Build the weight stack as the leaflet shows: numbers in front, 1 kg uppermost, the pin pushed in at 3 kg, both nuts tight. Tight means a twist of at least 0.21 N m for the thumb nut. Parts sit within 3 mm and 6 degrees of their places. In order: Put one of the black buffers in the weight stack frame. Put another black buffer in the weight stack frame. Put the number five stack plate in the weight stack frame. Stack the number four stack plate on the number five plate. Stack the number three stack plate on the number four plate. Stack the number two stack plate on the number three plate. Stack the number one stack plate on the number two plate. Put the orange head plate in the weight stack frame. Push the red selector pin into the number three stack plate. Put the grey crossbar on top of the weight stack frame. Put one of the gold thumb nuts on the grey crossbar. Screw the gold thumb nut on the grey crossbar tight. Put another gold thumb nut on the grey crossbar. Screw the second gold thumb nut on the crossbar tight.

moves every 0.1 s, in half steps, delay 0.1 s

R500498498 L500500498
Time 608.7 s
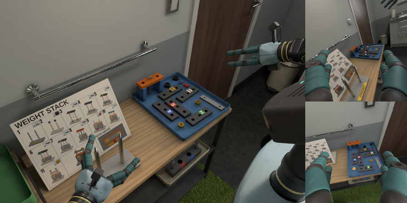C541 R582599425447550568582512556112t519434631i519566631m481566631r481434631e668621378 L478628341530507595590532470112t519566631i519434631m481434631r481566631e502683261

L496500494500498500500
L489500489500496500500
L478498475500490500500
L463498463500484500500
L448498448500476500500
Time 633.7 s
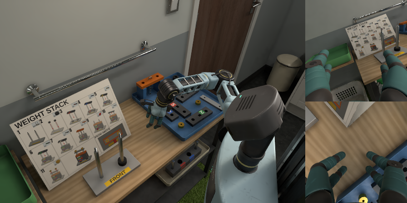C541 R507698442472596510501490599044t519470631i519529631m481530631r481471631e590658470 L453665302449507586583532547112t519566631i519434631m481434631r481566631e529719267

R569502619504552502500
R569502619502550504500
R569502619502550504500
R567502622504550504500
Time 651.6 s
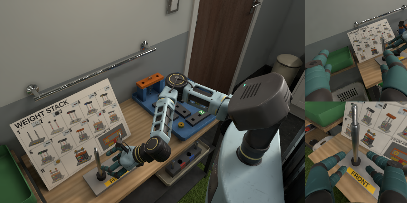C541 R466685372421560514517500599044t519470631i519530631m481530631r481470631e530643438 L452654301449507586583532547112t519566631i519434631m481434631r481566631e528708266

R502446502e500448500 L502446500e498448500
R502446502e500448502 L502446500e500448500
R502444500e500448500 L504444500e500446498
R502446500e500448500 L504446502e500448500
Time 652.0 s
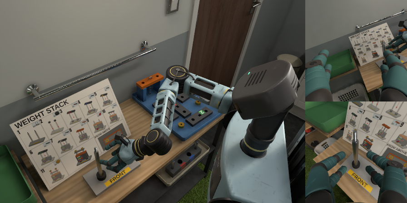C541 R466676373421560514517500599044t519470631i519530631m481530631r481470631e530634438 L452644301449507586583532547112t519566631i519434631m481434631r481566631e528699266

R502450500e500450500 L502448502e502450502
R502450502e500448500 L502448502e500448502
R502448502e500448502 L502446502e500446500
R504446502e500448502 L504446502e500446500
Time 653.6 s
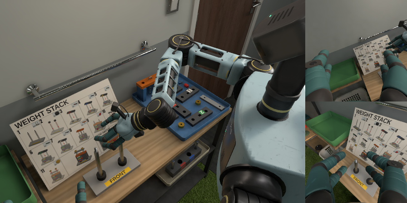C541 R466645372421560514517500599044t519470631i519530631m481530631r481470631e530602438 L452613301449507586582532547112t519566631i519434631m481434631r481566631e529667267

R513502511494504496500t500493500i500507500m500507500r500493500
R524510522485510489500t500481500i500519500m500519500r500481500
R541522541471518480500t500479500i500521500m500521500r500479500
R554532556458528473500i500516500
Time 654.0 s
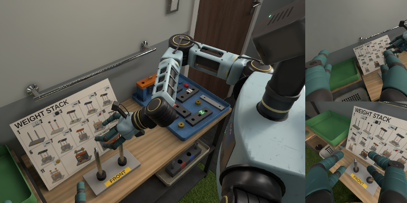C541 R468645374423562513519502598058t519462632i519536631m481536631r481464631e531602440 L452613301449507586583532547112t519566631i519434631m481434631r481566631e529667267

R569542573449538464500
R576548583447546458500
R580554589447554456500
R581558593451560455500
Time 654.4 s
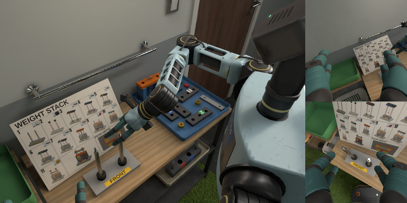C541 R478652385438578508539522589087t519448631i519551631m481551631r481449631e541608451 L452613301449507586583532547112t519566631i519434631m481434631r481566631e529667267

R577560595455566461500
R571564601462572467500
R564568604468576474500
R558570608473580482500
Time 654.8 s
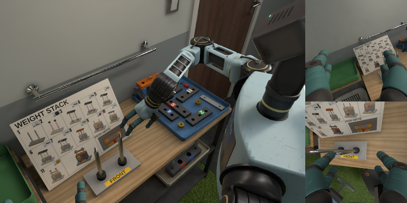C541 R491663401460591503574530560088t519448631i519552631m481552631r481449631e557614462 L452613301449507586583532547112t519566631i519434631m481434631r481566631e529667267

R554570610479582487500e590508526
R552568613485582489500e584502520
R550564615491578487500e571496515
R550560617493574484500
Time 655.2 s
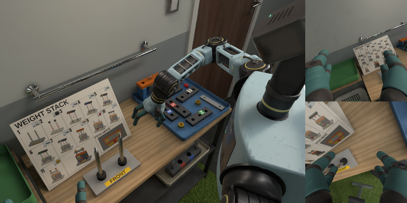C541 R501675419471595506595528515088t519448631i519552631m481552631r481449631e573616467 L452613302449507586583532547112t519566631i519434631m481434631r481566631e529667267

R551556619499570480500
R553552621502566474500
R555548620506560470500
R555544620508558469500
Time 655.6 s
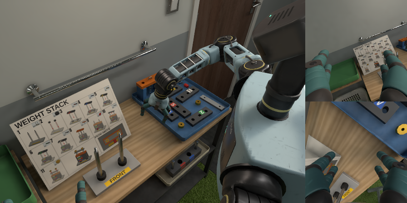C541 R509685440485598513595518473088t519448631i519552631m481552631r481449631e583615469 L453613302449507586583532547112t519566631i519434631m481434631r481566631e529667267

R555544620512556469500
R553542621516556469500
R550540613518552471500
R545536599518546475500
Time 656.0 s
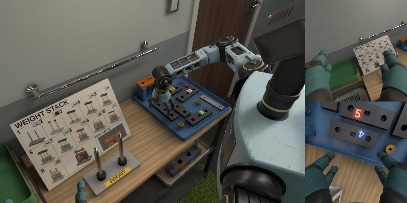C541 R519693461509598519582503443088t519448631i519552631m481552631r481448631e585616469 L453613302449507586582532547112t519566631i519434631m481434631r481566631e529667267

R535528576517534481500
R526518552513524487500
R512508529509512491500
hold
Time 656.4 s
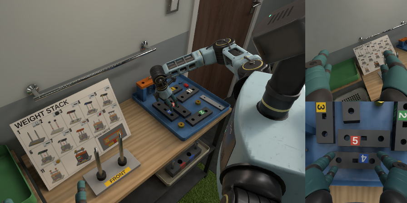C541 R526699476526594523566500425088t519448631i519552631m481552631r481448631e582618468 L452613302449507586582532547112t519566631i519434631m481434631r481566631e529667267

L502500498
hold
hold
hold
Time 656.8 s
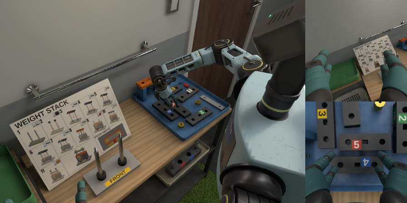C541 R527699478529593525565500424088t519448631i519552631m481552631r481448631e581619468 L452613302449507586582532547112t519566631i519434631m481434631r481566631e529667267

hold
R500500496
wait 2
R502498498
hold
